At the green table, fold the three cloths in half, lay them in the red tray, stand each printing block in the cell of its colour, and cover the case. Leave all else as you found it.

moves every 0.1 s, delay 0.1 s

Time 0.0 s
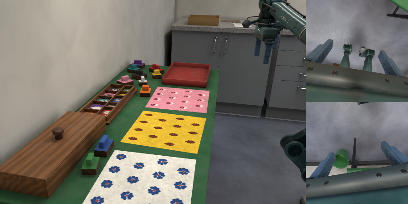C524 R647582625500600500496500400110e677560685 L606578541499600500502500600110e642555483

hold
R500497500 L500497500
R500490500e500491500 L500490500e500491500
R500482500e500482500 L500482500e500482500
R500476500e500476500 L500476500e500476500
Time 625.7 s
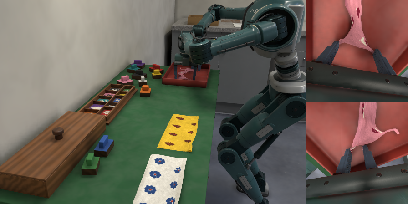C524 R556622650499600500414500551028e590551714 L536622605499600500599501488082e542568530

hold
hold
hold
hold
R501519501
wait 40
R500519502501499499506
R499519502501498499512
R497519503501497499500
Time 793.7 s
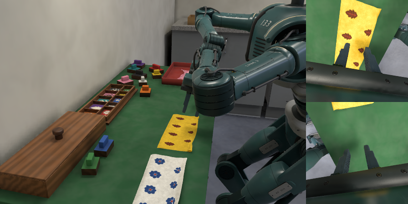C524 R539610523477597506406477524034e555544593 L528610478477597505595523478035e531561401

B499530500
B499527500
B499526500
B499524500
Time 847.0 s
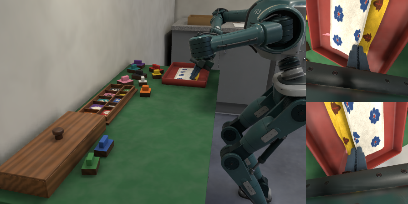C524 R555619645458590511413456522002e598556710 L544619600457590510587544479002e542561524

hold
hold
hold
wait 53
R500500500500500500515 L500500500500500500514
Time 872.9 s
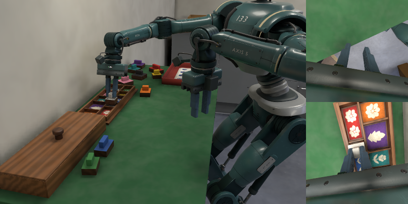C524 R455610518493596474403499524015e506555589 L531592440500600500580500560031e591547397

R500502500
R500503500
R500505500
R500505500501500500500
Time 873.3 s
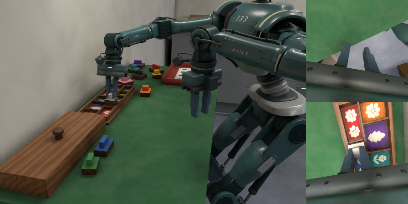C524 R455610518493596474403499524015e506555589 L531592440500600500580500560031e591547397

R500506500
R500505500
R501506500
R500505500
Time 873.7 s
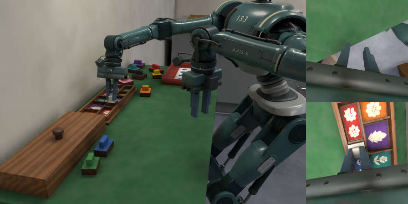C524 R455612518493597475403499524015e507556589 L531592440500600500580500560031e591547397

R500505500
R500504500
hold
hold
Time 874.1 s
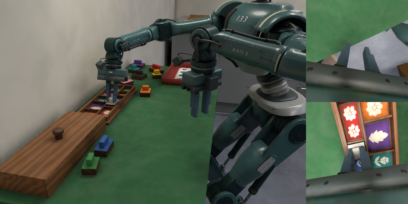C524 R455615518493597475403499524015e507557589 L531592440500600500580500560031e591547397

R500500500500501499516
hold
R500500500500500500500
hold
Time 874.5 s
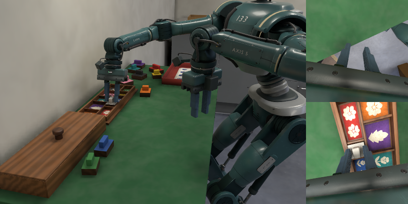C524 R455615518494597475403500525028e507557588 L531592440500600500580500560031e591547397

hold
hold
R500490500
R500480502
R501475510500503500504
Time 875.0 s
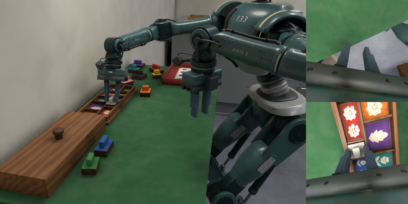C524 R455615518493597475403500525031e507557589 L531592440500600500580500560031e591547397

R502477520500505500500
R502483533499508501500
R503490542498511501497
R504495547498512500500
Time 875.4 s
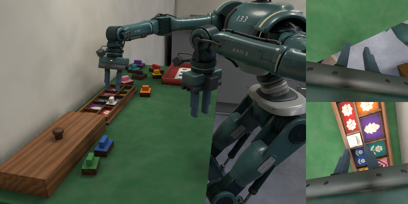C524 R455604525491596475405499531035e507552598 L531592440500600500580500560031e591547397

R504497548498512500500e513495546
R504498547499511500500e515497542
R504498545499511501500e516498538
R504500543499510501500
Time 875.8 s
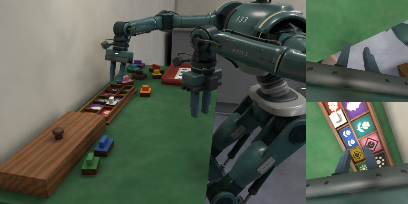C524 R457602545485596475412499547032e512551618 L531592440500600500580500560031e591548397

R504501542499510500500
R504502544498510500500
R504503548498510501500
R504505550499511501500
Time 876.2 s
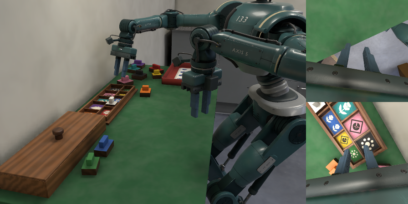C524 R459603564480595475420499560032e520551632 L531592440500600500580500560031e591547397

R504506548499511500500
R503507542499509500500
R503509536499507500500
R502512528499505500500
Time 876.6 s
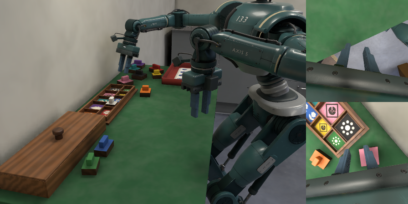C524 R460604581476594476429500571032e531552645 L531592440500600500580500560031e591547397

R502513521500503500500
R501509512
hold
hold
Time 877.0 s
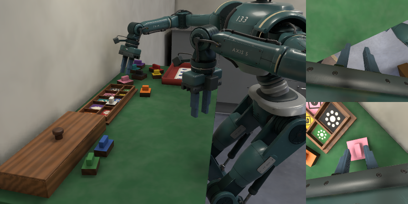C524 R461609592475594477434500575032e536553649 L531592440500600500580500560031e591547397

hold
R500505500
R500510500
R500513500
R500513499
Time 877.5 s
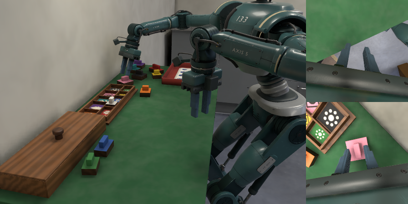C524 R461611593475594477434500575032e536554649 L531592440500600500580500560031e591547397

R500513499
R500511500
R500507500
hold
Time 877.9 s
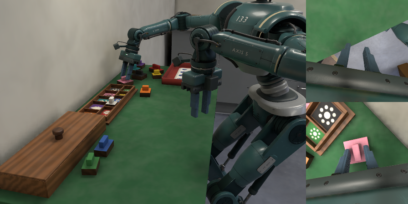C524 R461616593475594478434500575032e535556648 L531592440500600500580500560031e591547397

hold
hold
R500499500500500500468
hold
hold
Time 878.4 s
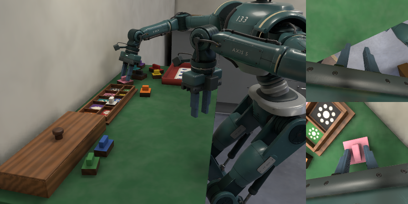C524 R461617593475594478434500575027e535556648 L531592440500600500580500560031e591547397

hold
hold
hold
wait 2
R500490500e500493501
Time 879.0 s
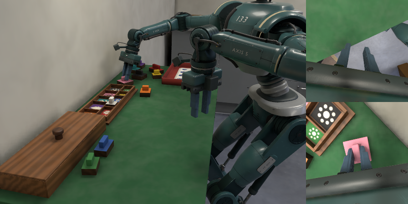C524 R461617593475594478434500575015e535556648 L531592440500600500580500560031e591547397

R500479499
R498469493500498500500
R496466486500496500500
R491471472500492500500
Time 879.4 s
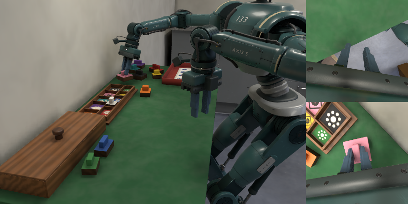C524 R460608591475594477432500574015e535553648 L531592440500600500580500560031e591548397

R488480461500488500500
R488491459500485500500
R489497464500483501500
R490500468500483500500
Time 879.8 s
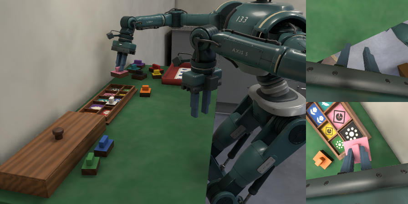C524 R456601576480594473420500560015e526551640 L531592440500600500580500560031e591548397

R490500468500482500500
R490500465500482501500
R489501463500482501500
R488505461500485500500
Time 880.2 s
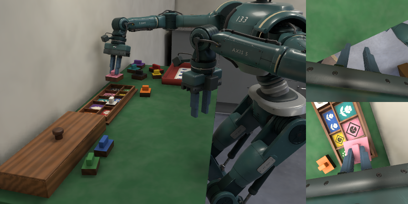C524 R452601562487594469407500537015e518552628 L531592440500600500580500560031e591548397

R489510463500490500500
R493517475500495501500
R496520489
R498515497
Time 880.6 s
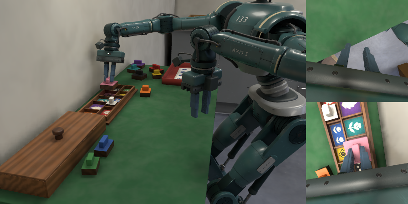C524 R448606549491594467403499525015e511554615 L531592440500600500580500560031e591548397

R500506499
hold
hold
R500501500
R499503499
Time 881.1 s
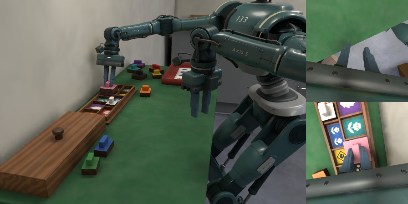C524 R448609548491594467403499525015e511556614 L531592440500600500580500560031e591548397

R499505499
R500506499
R500506500
R500506500
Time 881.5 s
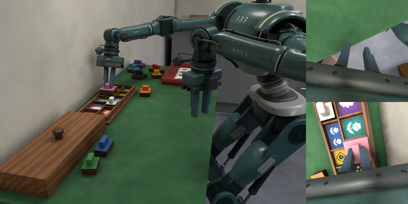C524 R447611548491594467403499525015e511557613 L531592440500600500580500560031e591548397

R500506500
R500506500
R500506500
R500505500
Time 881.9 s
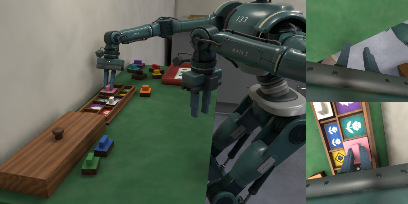C524 R448613548491594467403499525015e511558613 L531592440500600500580500560031e591548397

hold
hold
hold
R500500500500500499516
hold
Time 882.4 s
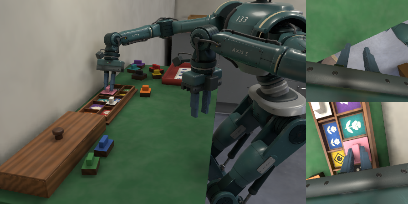C524 R448615548491594467403499525015e511559613 L531592440500600500580500560031e591548397

R500500500500500500500
hold
hold
hold
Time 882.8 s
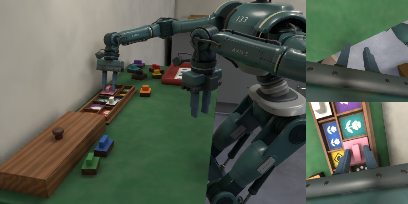C524 R448615548491594467403500525031e511559613 L531592440500600500580500560031e591548397

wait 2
R500491500
R500481501
R502476506501496501500
R506479512502492501500
R509485520503488501500e505489515
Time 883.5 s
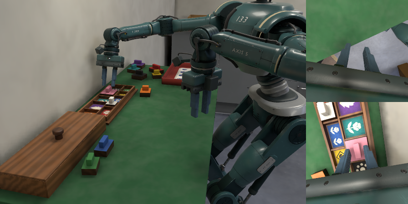C524 R448608549491594468403499523031e511556614 L531592440500600500580500560031e591548397

R511490526504485501500e507490518
R513495531505483502500
R514496531505482502500
R514497532505481502500
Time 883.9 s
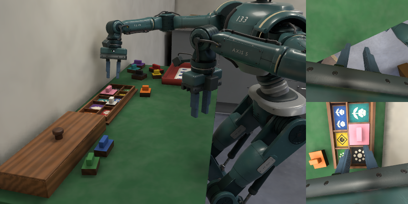C524 R451604557495595471400496506031e514552621 L531592440500600500580500560031e591548397

R513498531505481501500
R513499530505482501500
R513499529505483502500
R512499528505484502500
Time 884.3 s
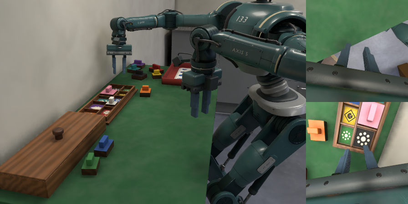C524 R458603572500597477403494475031e518551629 L531592440500600500580500560031e591547397

R511500527504485501500
R512501528504485501500
R513501530504484502500
R514501532505483502500
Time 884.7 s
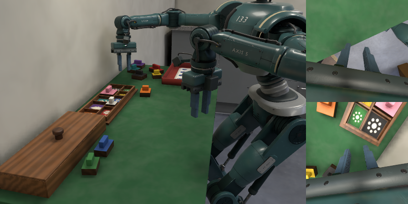C524 R463602584502599484412494453031e523550636 L531592440500600500580500560031e591547397

R515502534505482502500
R516503536505481502500
R516504537505481501500
R515504535505482501500
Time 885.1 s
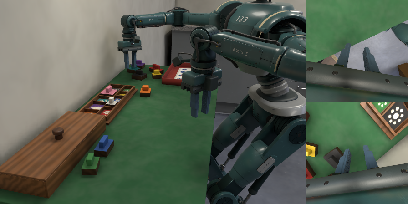C524 R469603598502600491427495432031e531550645 L531592440500600500580500560031e591548397

R514505531505484502500
R512507527504487502500
R510509524503490501500
R509513520502493500500
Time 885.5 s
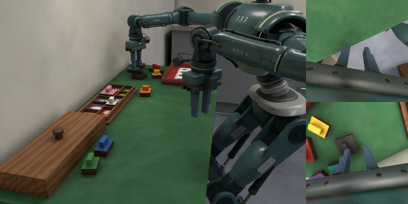C524 R475605612500600498445498416031e539550651 L531592440500600500580500560031e591548397

R507514516501495500500
R504510509
hold
hold
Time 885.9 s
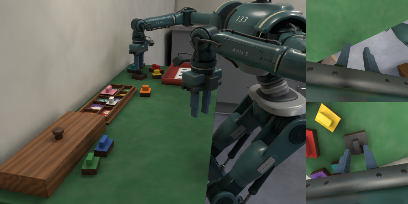C524 R478610618500600499452500412031e544551654 L531592441500600500580500560031e591548397

hold
hold
R500504500
R500509500
R500513500
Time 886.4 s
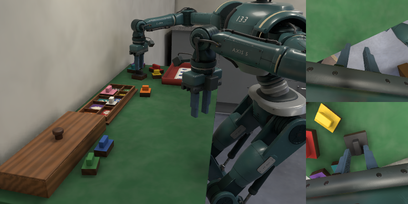C524 R478612618500600500452500412031e544551654 L531592440500600500580500560031e591547397

R499514500
R499513500
R499511500e498499499
R500507500
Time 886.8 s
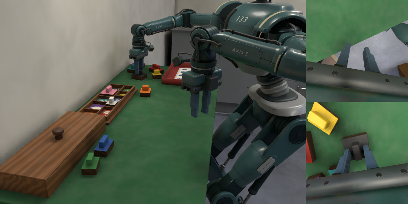C524 R478616618500600500452500412031e543552654 L531592440500600500580500560031e591548397

hold
hold
hold
R500500500500500500469
hold
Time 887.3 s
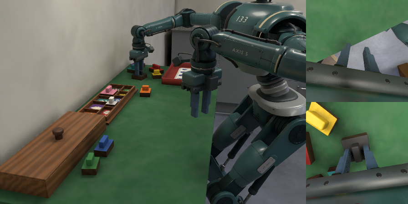C524 R478618618500600500452500412031e543552654 L531592440500600500580500560031e591548397

hold
hold
hold
hold
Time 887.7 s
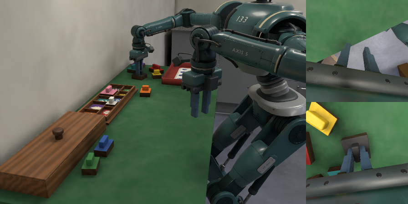C524 R478618618500600500452500412015e543552654 L531592440500600500580500560031e591548397

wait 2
R500492500
R500483499
R499475498500502500500
R498473495500504500500
R495474489500507500500
